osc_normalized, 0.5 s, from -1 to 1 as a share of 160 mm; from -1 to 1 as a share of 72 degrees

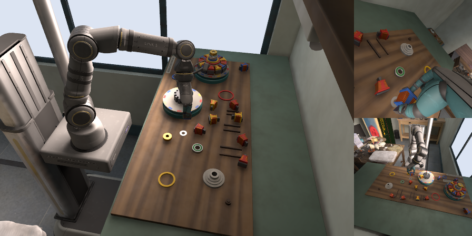R 451 62 120, 0 16 -99, 16 -97 -16, 17, tips 13 18 105, 12 58 105, 5 38 53. Base. Camera 543 -640 765, -13 71 -69, 98 18 0

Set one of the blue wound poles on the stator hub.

[-0.323, 0.441, -0.015, 0.070, 0.003, -0.386, 0.95, 0.000, 0.000, 0.000, 0.000, 0.000, 0.000, 0.000, 0.000, 0.000, 0.000, 0.000, 0.000]
